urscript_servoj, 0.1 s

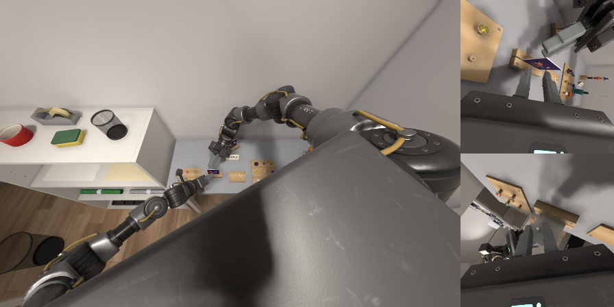R joints 60 26 -108 61 -38 43 -35, 456 -125 63, -34 73 -59, -38 -69 -62, 18. L joints 31 19 -82 90 -12 -22 -85, 411 -84 61, 29 -75 -59, -33 -66 68, 22. Torso joints 910. Base. Head -30 60. Camera 109 -33 789, 43 -25 -87, -50 -87 0
servoj([1.0552, 0.4490, -1.8854, 1.0685, -0.6626, 0.7517, -0.6104]) # right
rq_move(212) # right
servoj([0.5324, 0.3301, -1.4279, 1.5727, -0.2008, -0.3877, -1.4899]) # left
rq_move(204) # left
set_torso([0.910])
set_base([0.000, 0.000, 0.0000])
set_head([-0.5235, 1.0463])

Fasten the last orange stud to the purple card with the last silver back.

servoj([1.0976, 0.5414, -1.8829, 1.2410, -0.6397, 0.5988, -0.6329]) # right
servoj([0.4936, 0.3600, -1.3783, 1.6258, -0.2299, -0.4129, -1.3480]) # left
